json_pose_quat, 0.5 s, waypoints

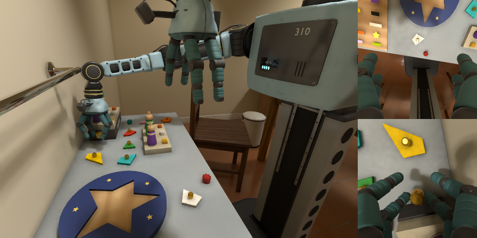R 629 -294 58, 8 16 -98, 90 -43 0, 39, tips 19 -28 131, 19 27 131, -19 19 133, -19 -19 133. L 433 58 296, 0 0 -100, 0 -100 0, 112, tips 19 66 131, 19 -66 131, -19 -66 131, -19 66 131. Base. Camera 580 350 368, -37 -84 -39, -92 39 2
{"right": {"position": [0.629, -0.294, 0.058], "rotation": [0.046, -0.843, -0.530, -0.076], "gripper": 0.039, "thumb": [0.019, -0.028, 0.131], "index": [0.019, 0.027, 0.131], "middle": [-0.019, 0.019, 0.133], "ring": [-0.019, -0.019, 0.133]}, "left": {"position": [0.433, 0.058, 0.296], "rotation": [0.000, -1.000, 0.000, 0.001], "gripper": 0.112, "thumb": [0.019, 0.066, 0.131], "index": [0.019, -0.066, 0.131], "middle": [-0.019, -0.066, 0.131], "ring": [-0.019, 0.066, 0.131]}, "base": [0.000, 0.000, 0.000]}

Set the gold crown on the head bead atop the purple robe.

{"right": {"position": [0.565, -0.260, 0.142], "rotation": [0.033, -0.931, -0.355, -0.081], "gripper": 0.038, "thumb": [0.019, -0.027, 0.131], "middle": [-0.019, 0.014, 0.132], "ring": [-0.019, -0.014, 0.132]}, "left": {"position": [0.432, 0.058, 0.296], "rotation": [0.000, -1.000, 0.000, 0.000]}}
